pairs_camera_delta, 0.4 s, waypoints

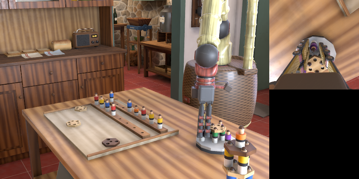R 250 150 1177, 1 96 28, 6 -28 96, 28. Base. Camera 537, -2 -96 -28

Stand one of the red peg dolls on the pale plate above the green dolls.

position x=-1 y=-31 z=-9 rotation rx=-0.1 ry=+0.0 rz=-0.1 | base forward=+0 left=+0 turn_left=+0.0
